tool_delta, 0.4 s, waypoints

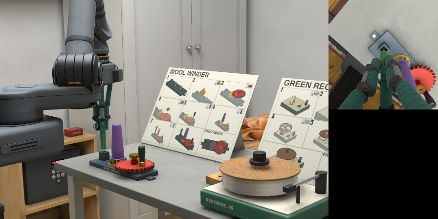R -203 358 1675, 0 100 0, 74 0 67, 13. Base. Camera 482, 0 18 98, 100 2 0

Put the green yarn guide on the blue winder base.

R501502508499502506495 B500501500
